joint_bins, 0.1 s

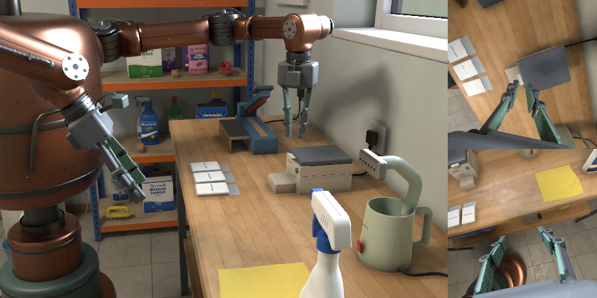R joints 110 66 -108 120 -96 37 -144, 503 -77 147, 36 36 -86, 71 -71 0, 80. L joints 77 69 -65 69 -87 93 -64, 633 391 171, 1 0 -100, 99 17 0, 22. Torso joints 427. Camera 1143 -666 524, -54 77 -33, 82 58 0

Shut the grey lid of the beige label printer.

128 128 128 128 128 128 128 148 130 131 129 135 129 130 133 114 128
